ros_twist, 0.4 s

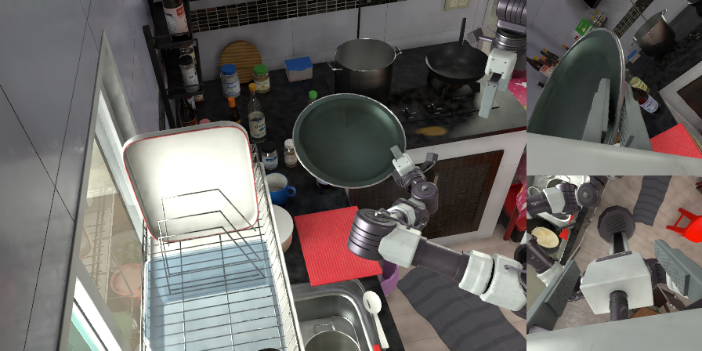R 306 -50 838, 0 0 -100, 0 -100 0, 104. L 558 -141 494, 72 -69 -7, -37 -30 -88, 13. Camera 120 984 1579, 47 -53 -71, -80 -59 -8

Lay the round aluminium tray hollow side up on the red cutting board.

right_twist: {linear: {x: 0.000, y: 0.000, z: 0.000}, angular: {x: 0.00, y: 0.00, z: 0.00}}
right_gripper: {position: 0.104}
left_twist: {linear: {x: 0.004, y: -0.013, z: -0.316}, angular: {x: 0.18, y: 0.22, z: -0.01}}
left_gripper: {position: 0.000}
